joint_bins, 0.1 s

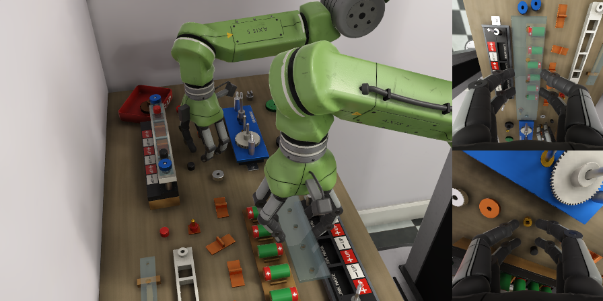R joints -2 12 12 64 146 108 28, 522 -181 22, -1 0 -100, -50 87 0, 25, tips 19 -21 146, 18 21 146, -18 20 146, -18 -20 146. L joints -5 -24 53 80 126 141 -49, 425 167 150, -1 0 -100, 100 0 -1, 38, tips 18 27 146, 18 -28 147, -18 -27 146, -18 27 146. Torso joints 834. Base. Camera 587 585 683, -11 -74 -66, -98 17 -3

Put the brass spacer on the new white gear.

128 128 128 128 128 127 128 50 128 128 128 128 128 128 128 128 128 128 128 128 128 128 128 128 128 128 128 47 128 128 128 128 128 128 128 128 128 128 128 128 128 128 128 128
